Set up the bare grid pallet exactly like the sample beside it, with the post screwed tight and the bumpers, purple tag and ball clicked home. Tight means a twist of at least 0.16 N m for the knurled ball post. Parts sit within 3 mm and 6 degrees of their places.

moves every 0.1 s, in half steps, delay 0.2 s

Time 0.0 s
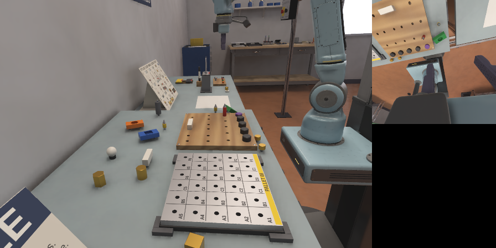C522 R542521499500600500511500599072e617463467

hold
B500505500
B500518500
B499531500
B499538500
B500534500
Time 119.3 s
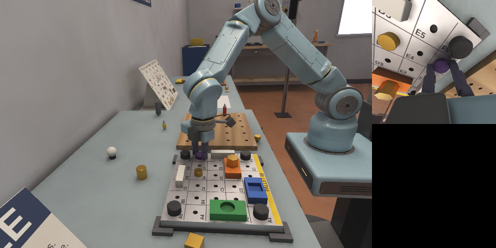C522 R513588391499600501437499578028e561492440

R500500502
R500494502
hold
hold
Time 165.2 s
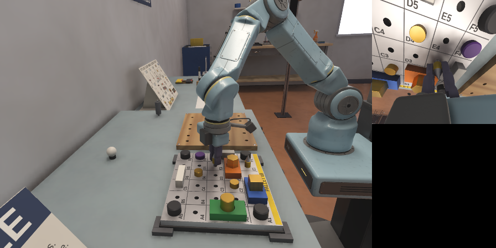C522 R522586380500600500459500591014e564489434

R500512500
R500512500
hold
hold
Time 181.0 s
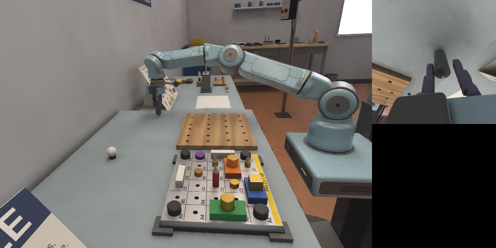C522 R468584503500600500433500574034e548530484

R500502500
R500502500500500500466
hold
hold
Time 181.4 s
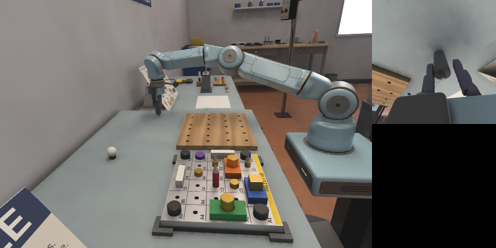C522 R468584503500600500433500574034e548531483

hold
hold
hold
hold
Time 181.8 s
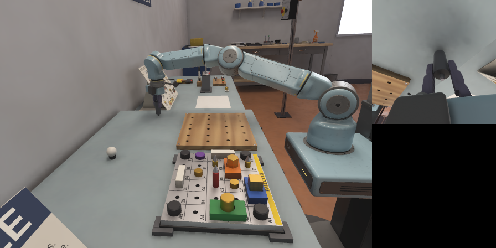C522 R468584503500600500433500574025e548531483

hold
R502482498
R504462491500496500500
R512440463502484500500
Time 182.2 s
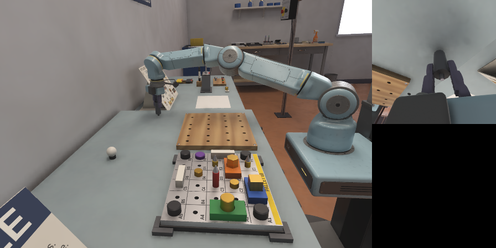C522 R468584503500600500433500574025e548531483

R520428433502470500500
R528434406500458500500
R531452393498452500500
R534474384500450500500
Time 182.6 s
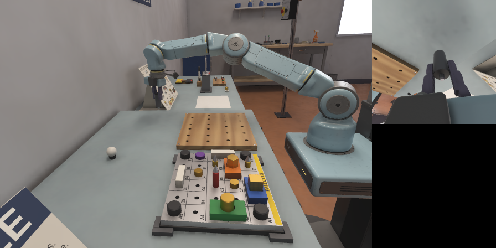C522 R471570493500600501422499562025e551520481

R535488382500448500500e529448481
R533498382500448498500e521464480
R532500384500448498500
R531500379500446500500
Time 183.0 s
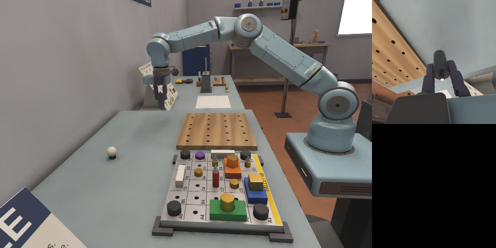C522 R479565467499600500404499528025e560504476

R531500382500448500500
R530500385498448500500
R530498383498448500500e496490466
R530500383500448500500e489496463
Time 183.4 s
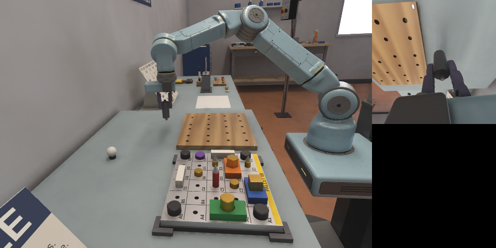C522 R486566441500600500401500487025e562498469

R529500381500448500500e488498455
R528500383500448500500e485502452
R527500381500448500500
R529500379500448498500
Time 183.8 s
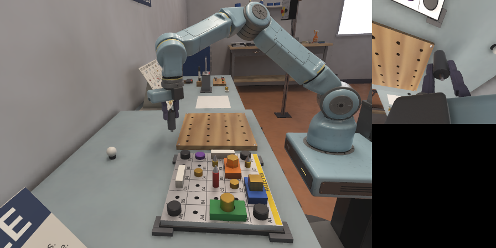C522 R493565415500600500414500449025e560496460

R527500381500448498500
R526500384500448500500
R525498382498448500500e482520432
R527500377498448500500e481526426
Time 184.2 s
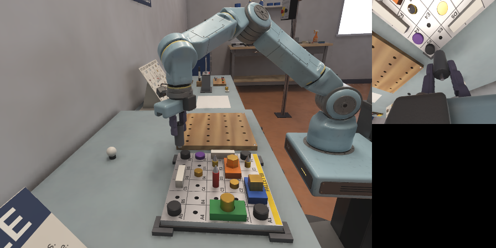C522 R499566388500600500441500419025e556498447

R524504384500450500500e486528421
R522518396500456500500e486532425
R518536418500464500500e485534440
R509538452500478500500
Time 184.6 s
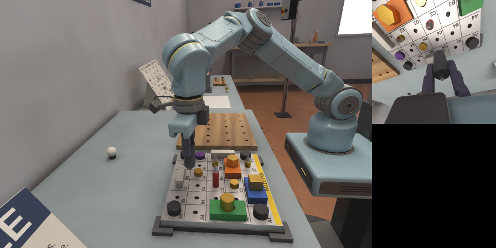C522 R505566362500600500477500403025e553503430

R505526481
R502512498
R500504500498500500500
hold
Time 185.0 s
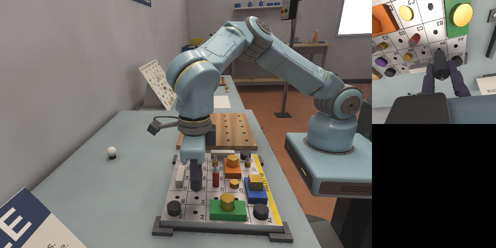C522 R507573353500600500490500401025e550508421

hold
hold
R500508500
R500516500
R500516500
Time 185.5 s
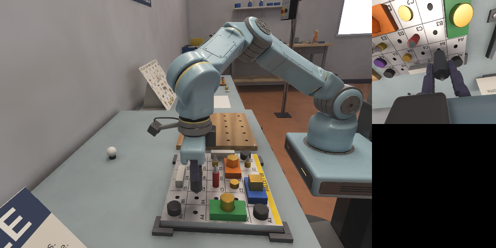C522 R507574353500600500490500400025e550509422

R500510500
R500508500
R500508500
R500508500
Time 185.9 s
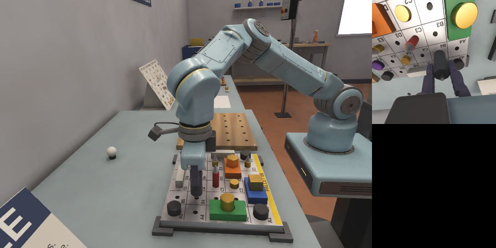C522 R507577353500600500490500400025e549510422

R500508500
R500508500
R500506500
hold
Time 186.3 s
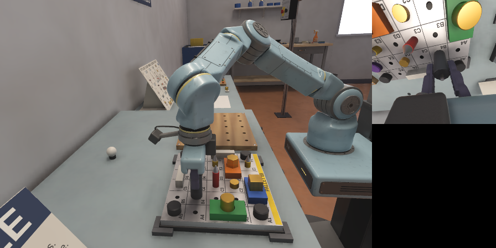C522 R507579353500600500490500400025e549511422

R500506500
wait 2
R502506500500514500500
R504506499500532500500
R508506497500562500500e519478480
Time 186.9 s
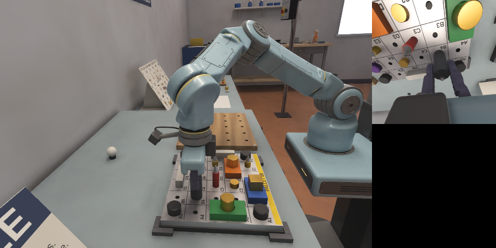C522 R507579353500600500489500401025e549511422

R509506494500590500500e539458458
R511506492500600500500e549454444
R508504490500602500500e544464449
R506504487500602500500
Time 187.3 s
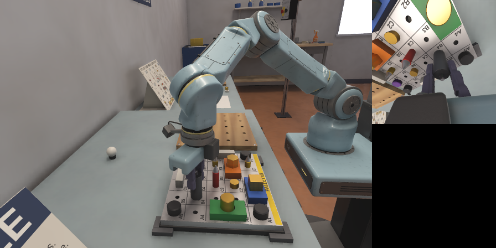C522 R508579352500600500440500420025e553506417

R503504485500602500500
R501504484500606500500
R499504484500606500500
R495504485500606500500
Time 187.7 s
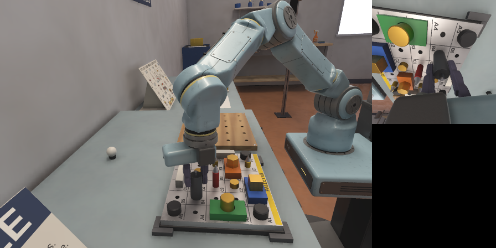C522 R510579350500600500401500486025e560500409

R493504485498606500500
R489502486498606500500
R487502486498608500500
R486502488498608500500
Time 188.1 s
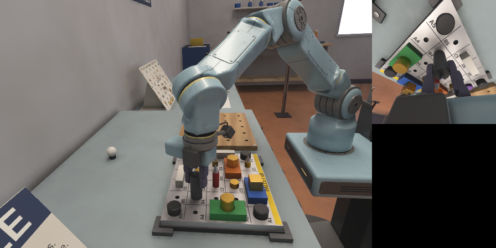C522 R509579348500600500422500563025e563500403

R484502491498606500500
R483502495498606500500
R483502497498608500500
R484502499498606500500
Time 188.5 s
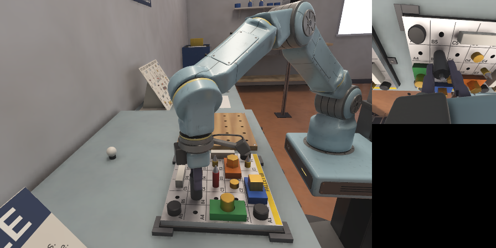C522 R507579347500600500493500600025e566501397

R484502503498606500500
R485500505500606502500
R487500506500606502500
R490500510500606502500
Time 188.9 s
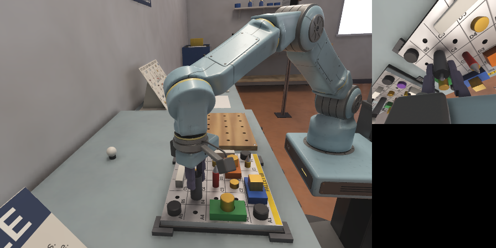C522 R505579347501600500568499573025e568502392

R492500512500608502500
R494500511500608500500
R498500513500608500500
R500500512500610500500
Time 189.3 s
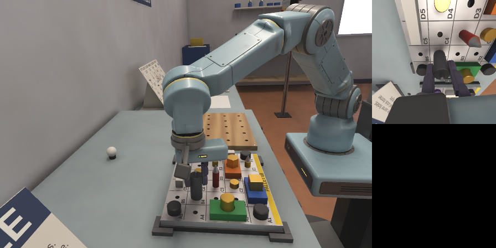C522 R503579350500600500600500502025e571503388

R504500509500608500500
R506500509500608500500e519498482
R507500507500606500500
R507500505500588500500
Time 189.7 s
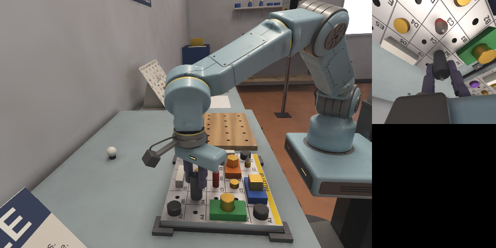C522 R504579352500600500569500428025e575503383

R506500501500562500500
R504498501500548500500
R504500499500546500500
R506500501500546500500e522520464
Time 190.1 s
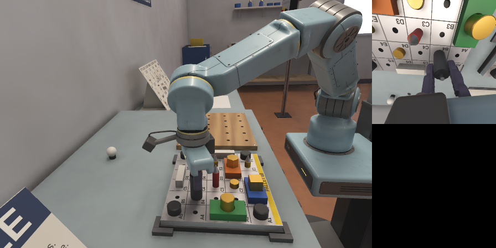C522 R506579353500600500517500401025e579503379

R506500499500546500500e532540439
R506500499500544500500e532556431
R504500497500542500500e528568432
R504500497500542500500e521578437
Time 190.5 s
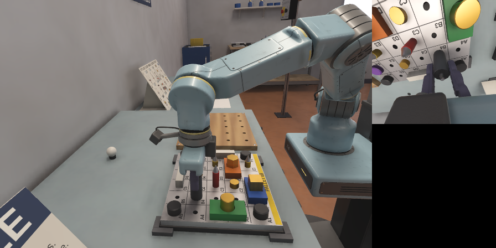C522 R507579353500600500482500402025e584507371

R504500497500540500500e517582446
R504500497500536500500e510582455
R503500495500526500500e505562471
hold
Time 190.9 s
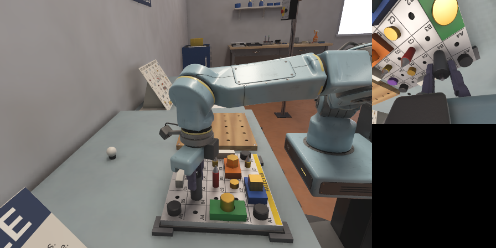C522 R508579353500600500452500412025e589523358

hold
R500500498500500500500
hold
hold
R501500496500498500511
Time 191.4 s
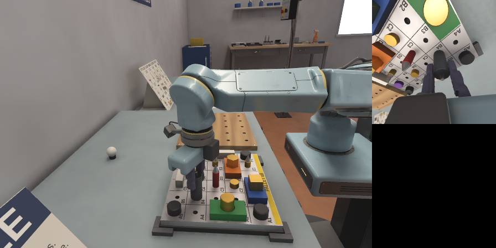C522 R508579353500600500444500417025e589531354

hold
hold
R499500496
R500500498
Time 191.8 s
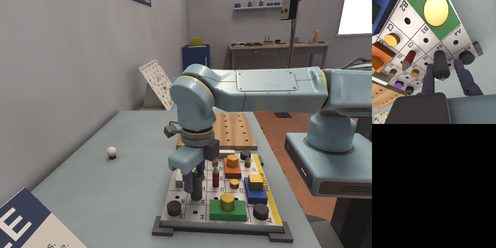C522 R508579353500600500444501417036e589531354

R500500502e501510496
R501500504498492500500e501516494
R499502504500480500500e500508498
R495502505500456500500
R489500506500424500500
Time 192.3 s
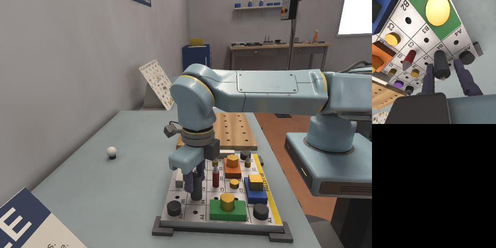C522 R508579353500600500446500416036e589533354

R485498505500404500500
R486500501500402500500
R485500497500402502500
R487498494500398502500
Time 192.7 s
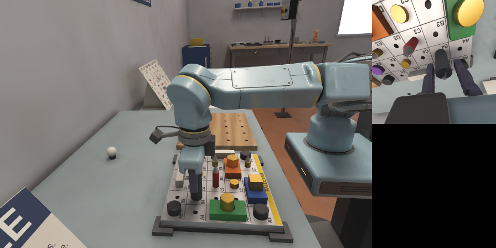C522 R506579354500600500495500400036e587527357

R486500492500394500500
R488500490500394500500
R492498487500394500500
R495498485500394500500
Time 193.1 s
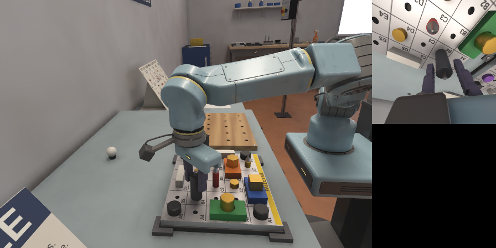C522 R503579353500600500567500426036e583520363

R495500485500394500500
R499500484500394500500
R505500483500392500500e493484518
R508500486500394500500e497484515
